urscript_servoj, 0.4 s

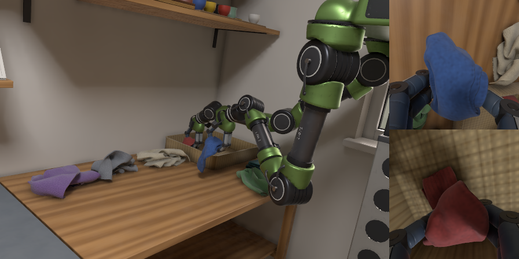R joints -10 42 49 -20 -42 -153, 815 -127 45, 22 0 -98, -97 15 -21, 26, tips 0 -22 145, 12 21 147, -12 22 147. L joints -26 1 129 -22 -75 -160, 518 75 153, 31 -1 -95, 95 0 31, 24, tips 0 21 145, 12 -21 147, -12 -19 147. Torso joints 588. Base. Camera -283 1156 533, 63 -74 -23, -74 -66 13
servoj([-0.1685, 0.7408, 0.8566, -0.3437, -0.7308, -2.6635]) # right
rq_move(202) # right
set_thumb([0.000, -0.022, 0.145]) # right
set_index([0.012, 0.021, 0.147]) # right
set_middle([-0.012, 0.022, 0.147]) # right
servoj([-0.4501, 0.0152, 2.2455, -0.3858, -1.3114, -2.7867]) # left
rq_move(206) # left
set_thumb([0.000, 0.021, 0.145]) # left
set_index([0.012, -0.021, 0.147]) # left
set_middle([-0.012, -0.019, 0.147]) # left
set_torso([0.588])
set_base([0.000, 0.000, 0.0000])

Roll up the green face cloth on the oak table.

servoj([-0.1936, 0.7696, 0.7836, -0.3812, -0.7053, -2.6086]) # right
rq_move(203) # right
set_thumb([0.000, -0.021, 0.145]) # right
rq_move(208) # left
set_base([0.000, 0.000, 0.0002])
